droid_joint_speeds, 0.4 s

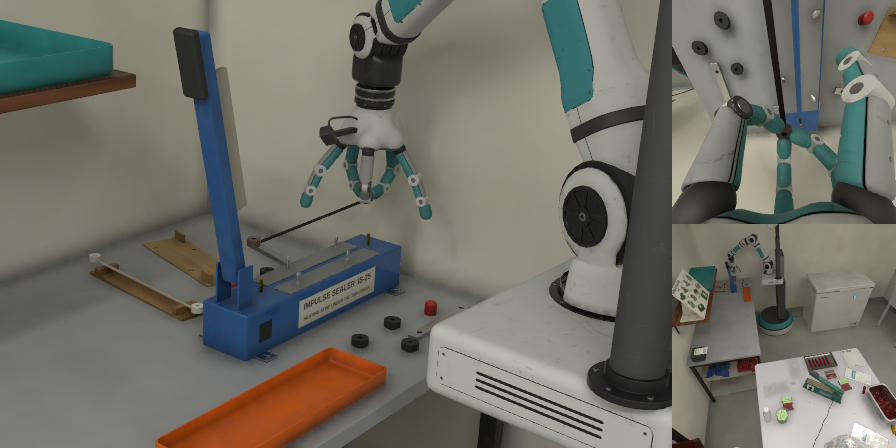R joints 19 23 103 1 53 37, 560 -166 966, 1 1 -100, 56 -83 0, 13, tips 0 -13 132, 89 -29 145, 9 12 132, -9 13 132, -91 -30 144. Torso joints 650. Base. Camera -454 1107 1498, 61 -72 -33, -75 -66 5

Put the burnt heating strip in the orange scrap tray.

[-0.39, -0.48, 0.68, -0.02, -0.23, 0.46, 1.00, 0.000, 0.000, 0.000, 0.000, 0.000, 0.000, 0.000, 0.000, 0.000, 0.000, 0.000, 0.000, 0.000, 0.000, 0.000, 0.000, 0.000, 0.000, 0.000]
